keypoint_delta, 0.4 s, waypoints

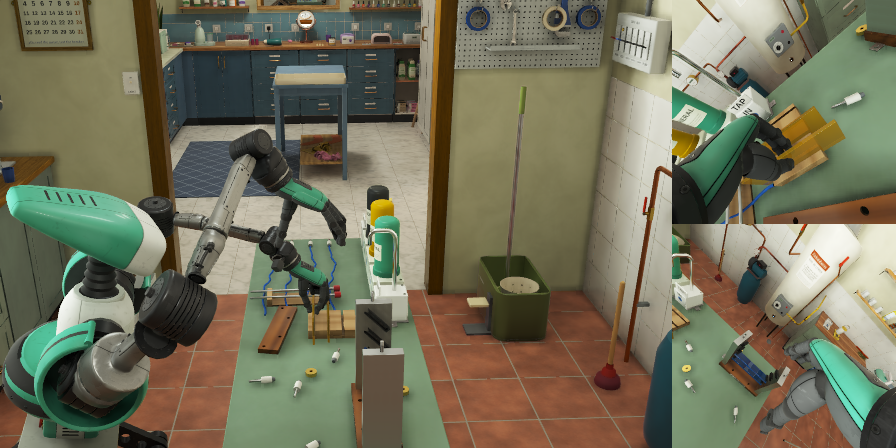R -57 531 1268, 0 100 0, 97 0 23, 96, tips 15 -12 123, 21 106 124, 4 106 125, -13 107 122, -28 104 102. L -68 915 1702, 0 100 0, -100 0 -2, 3, tips 15 -37 125, 24 -55 126, 6 -55 126, -10 -40 66, -21 -39 59. Base. Camera 984, 0 37 93, 100 1 0

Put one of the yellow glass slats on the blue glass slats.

R500500500 L500496500504499500495499500t502481492i498508496m499507495r500500497l500500497 B500500500
